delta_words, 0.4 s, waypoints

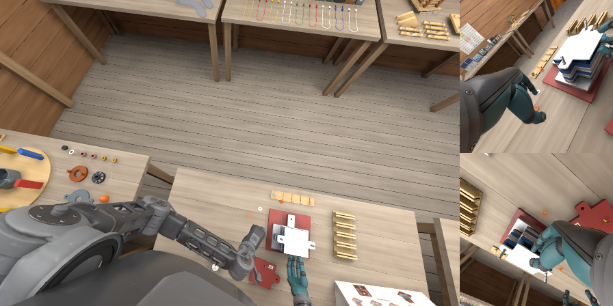R 309 856 -205, 18 18 97, -5 98 -17, 21, tips 15 32 124, 21 62 126, 4 73 127, -13 65 122. L 118 859 -104, 0 100 1, -65 1 -76, 29, tips 15 -17 124, 15 -77 125, 7 -44 74, -10 -40 66. Base. Camera 995, 0 94 33, 100 0 0

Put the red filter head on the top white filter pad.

R left 6 up 66 near 34 tipnear 14 tipleft 3 close 6t500499500i500499499m501489498r500498500 L right 0 open 1t500500500i500500500m500500500r500500499 B500500500
